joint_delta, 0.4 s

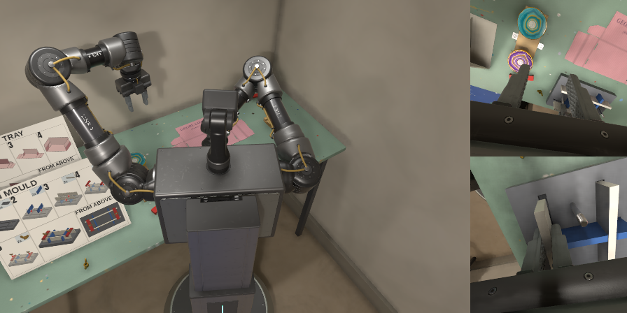R joints 112 -11 -104 134 -62 4 -63, 275 0 80, 0 0 -100, 90 44 0, 10. L joints 153 32 -127 114 -71 47 -162, 431 270 341, 0 0 -100, 59 -81 0, 50. Torso joints 705. Base. Camera -596 39 1197, 66 -9 -75, -9 -100 3

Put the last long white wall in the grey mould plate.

R487493488495498486498490 B500500500
